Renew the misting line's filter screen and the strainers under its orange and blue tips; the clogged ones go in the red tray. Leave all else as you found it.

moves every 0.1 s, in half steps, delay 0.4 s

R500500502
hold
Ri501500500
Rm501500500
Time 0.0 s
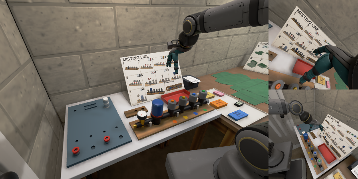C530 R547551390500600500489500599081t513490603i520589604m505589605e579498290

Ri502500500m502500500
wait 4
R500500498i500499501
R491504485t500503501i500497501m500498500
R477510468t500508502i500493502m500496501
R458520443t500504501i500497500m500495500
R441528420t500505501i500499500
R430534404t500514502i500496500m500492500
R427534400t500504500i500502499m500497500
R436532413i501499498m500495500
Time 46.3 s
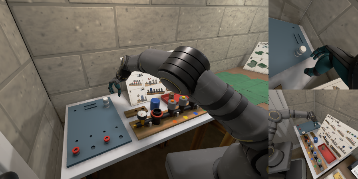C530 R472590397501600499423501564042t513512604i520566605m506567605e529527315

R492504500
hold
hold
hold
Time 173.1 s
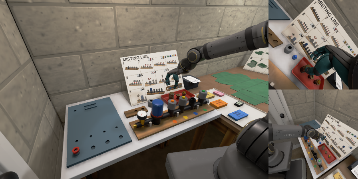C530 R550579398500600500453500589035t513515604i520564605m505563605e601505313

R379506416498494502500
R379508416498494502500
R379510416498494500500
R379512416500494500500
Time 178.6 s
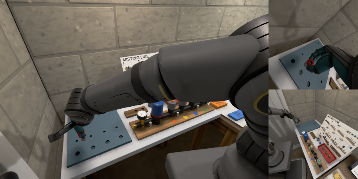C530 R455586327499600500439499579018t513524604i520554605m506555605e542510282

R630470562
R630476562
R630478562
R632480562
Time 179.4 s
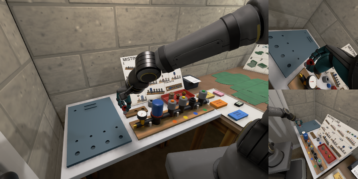C530 R495573346500600500439500579018t513524604i520554605m506555605e583498304

R635494563
R633498563
R633500563e588568479
R632504562e577568477
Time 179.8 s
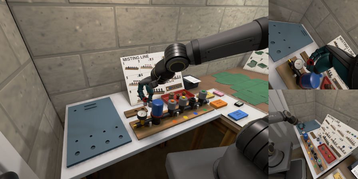C530 R515570356499600500439500579018t513524604i520554605m506555605e605505308

R632508562e569568476
R630512562e556564475
R630518562e548560476
R628526560e539558482
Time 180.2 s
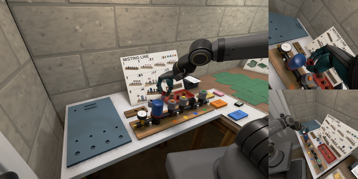C530 R537570366499600500439500579018t513524604i520554605m506555605e622515306

R619534556e534554485
R606544550
R581546539
R554542526
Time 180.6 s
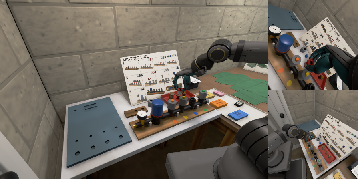C530 R558571376499600500439500579018t513524604i520554605m506555605e633526302

R527532513
R514522507
R505514503
R503508504
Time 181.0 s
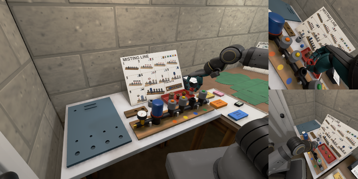C530 R575578384499600500439500579018t513524604i520554605m506555605e638535300

hold
Rt499510498
hold
hold
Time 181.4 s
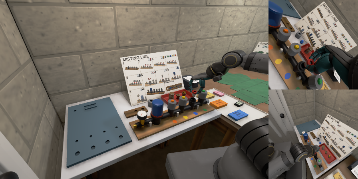C530 R579582386500600500439500579018t513524604i520554605m506555605e638536300

hold
R500512498
R497524496
R499534496t502510497i500495499m499495498
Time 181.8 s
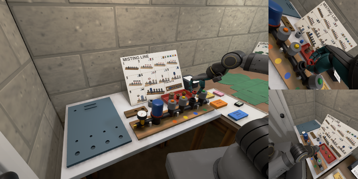C530 R579583386500600500439500579018t512524604i520554605m506555605e638536300

R498538498
R500534500
R500528500
R500520500e496492501
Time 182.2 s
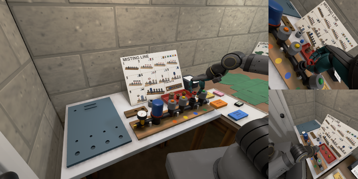C530 R579584386500600500439500579018t511524604i520554605m506555605e638536300

R500514502t501507498i499496499m500496499e494486501
Rt500502500i500499500m500499500e492484502
Rt500499500i500501500m500501500
Rt500499500i500502500m500502500
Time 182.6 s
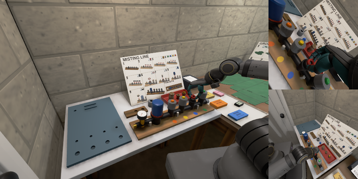C530 R579590385500600500439500579018t512524604i521554605m505555605e639537300

Rt500499500i500502500m500503501
Rt500498500i500503500m500504501
Rt500495500i500507500m500508501
Rt500493500i500507500m500511502
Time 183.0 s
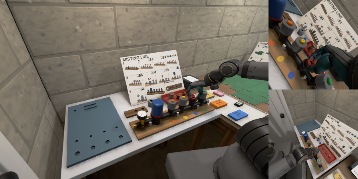C530 R579591385500600500439500579019t512523604i521555605m505555604e638535300

Rt500495500m501512502
Ri499502500m501506501
Rm501500500
Rm500497500
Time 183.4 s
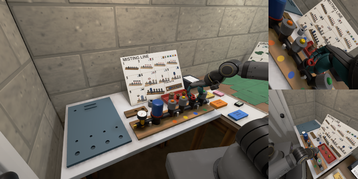C530 R579591385500600500439500579024t512520604i521558605m505556604e638535300

hold
hold
R501480504
R500464512
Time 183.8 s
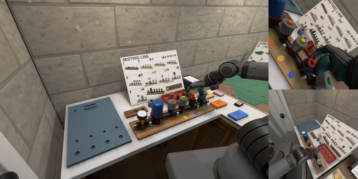C530 R579591385500600500439500579036t512515604i520563605m506566605e638535300

R503466548t501504500i500498500m500497500
R505488589t501502500
R508514621t501502500m500498500e484522607
R510534633t500506499i500496499m500497499e480536616
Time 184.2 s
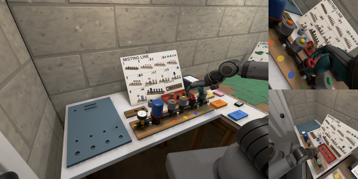C530 R579590386500600500439500579036t512515604i520563605m505564605e638535300

R511542626t500499500i500499500m500499500
R510544612t500503500i500498500m500497500
R507536586t500500501m500499500e469520571
R504526560t500502500e473506548
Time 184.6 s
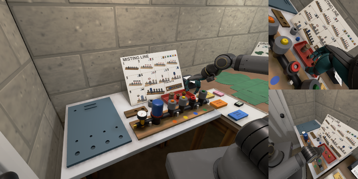C530 R580588399500600500439500579031t513517604i520561605m505561605e636535309

R503516538t500507499i500496500m500496499e479494529
R502508522t499500500i500499500m500501500e487492515
R502504512t500498500m500501500e491492508
R501502506i500502500
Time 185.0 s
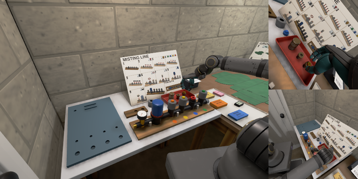C530 R581595416500600499439500579026t513520604i520559605m505559605e632541325

hold
hold
hold
R500516500
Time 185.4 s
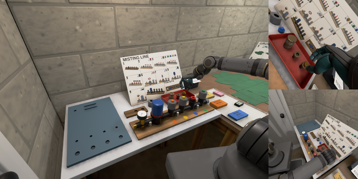C530 R581596420500600500439500579025t513521604i520558605m505559605e629540329

R500530500
R500538500
R500534502t500502500i500497500m500498500
R500522500t500508500i500492500m500492500
R500514500t500502500i500499500m500499500
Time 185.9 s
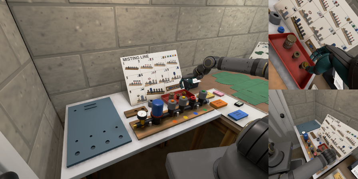C530 R582596420500600500439500579027t513520604i520559605m505559605e629540329

Rt500506499i500498499m500498499
Rt500502500i500496500m500497500
Rt500503500i500496500
Rt500502501i500496501m500496501
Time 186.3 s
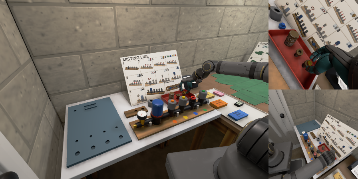C530 R582602420500600500439500579022t513522604i520556605m505557605e629542330

Rt500503500i500497500m500499500
Rt500501500i500499500
Rt500505498i500498498m500497498
R500496502t501508497i499496498m500495498
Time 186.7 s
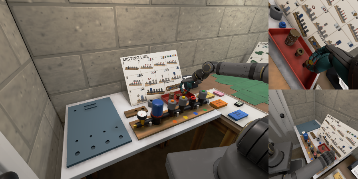C530 R581603420500600500439500579014t513526604i520552605m505553605e629542330

R500486502t500506498i499497499m500496499
R500476500t500506499m500495499
R500468500i500496499
R500470500m500497499
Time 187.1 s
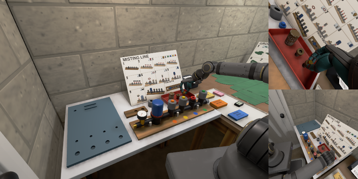C530 R581603420500600500439500579012t513526604i520551605m505552605e629542330

Rt501506498
Rt501508498i499496499m500496499
R500496500
hold
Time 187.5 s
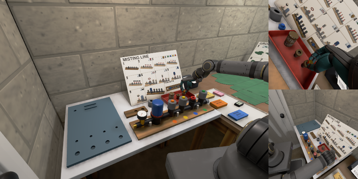C530 R581600420500600500439500579010t513528604i520550605m506550605e629541330

hold
R499486486
R498474468i499495499m499496498
R496456438
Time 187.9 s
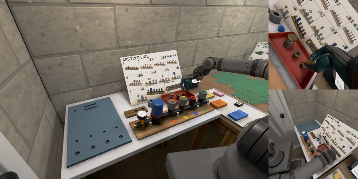C530 R581598420500600500439500579009t513528604i520550605m506550606e629540329

R494448409
R492444387t501510497i499495498e521452402
R492448377i499494498m500496498e519458392
R493456381e516468395
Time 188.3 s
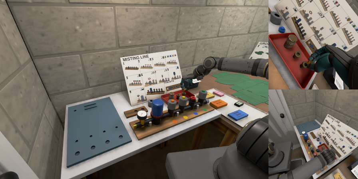C530 R581596419500600500439500579009t513528604i520550605m506550606e629539328

R494466395e512478406
R494478420
R495488444
R498496468
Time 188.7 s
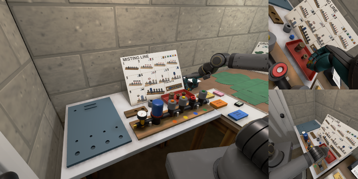C530 R580587403500600501439499579009t513528604i520549605m505549605e633531313

R498502482
Rt501507498i499496499m500498499
hold
R500502500498500500500
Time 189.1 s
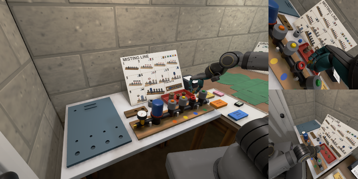C530 R580583388500600501439499579009t513528604i520549605m505549605e634528300

hold
R500500500
hold
hold
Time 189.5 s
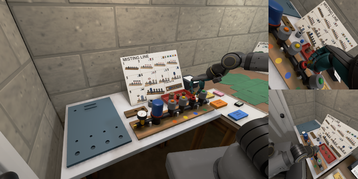C530 R579583386500600500439500579009t513528604i520550606m505550605e634528298

hold
R500512500
R498522500
R498528500
R500524502
R500518502
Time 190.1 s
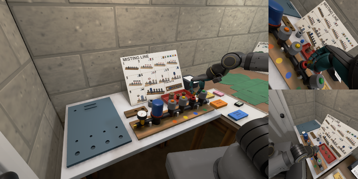C530 R579583385500600500439500579009t513528604i520550606m505550605e634528298

Rt500505498i499497498m500498499
R500506500t500502500i500499500m500499500
Rt500499500i500501500m500501500
Rt500499500i500501500
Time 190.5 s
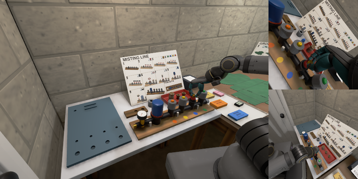C530 R579587385500600500439500579009t513528604i520550606m505550605e634528299

Rt500498500i500502500m500502500
Rt500498500i500503500m500503500
Rt500494500i500508500m500506500
Ri500508500m500507500
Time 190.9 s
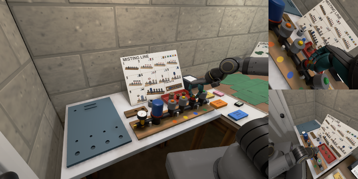C530 R579588385500600500439500579011t513527605i520550606m505550605e634528299

Rm500507500
Ri500502500m500504500
Rm500501500
Rm500499500
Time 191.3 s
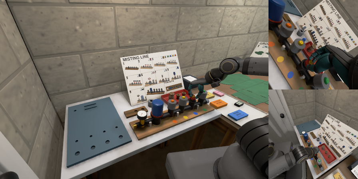C530 R579588385500600500439500579017t513524605i520554605m505554605e634528299

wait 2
R495482503
R485468509500502500500t500499500i500501500m500501500
R454478523500506500500
R420502540500512500500t500497500i500502500m500502500e450450565
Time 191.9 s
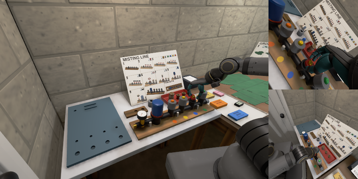C530 R579588385500600500439500579026t513520604i520559605m505559605e634528299

R392532554500516500500t500498500e423436593
R381550558500518500500t500498500i500502500m500502500e401434605
R379560559502520500500t500498500m500502500e381440607
R381562558502520500500t500498500i500502500m500502500e371454603
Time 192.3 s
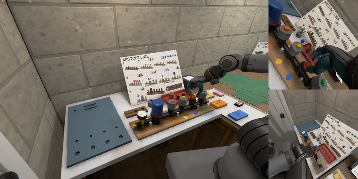C530 R577585386500600500440500580027t512520604i520560605m505559605e633526300

R390560554502518500500e375470592
R401554548502516502500t500498500m500501500e389488579
R426542537m500501500
R448530527502508502500
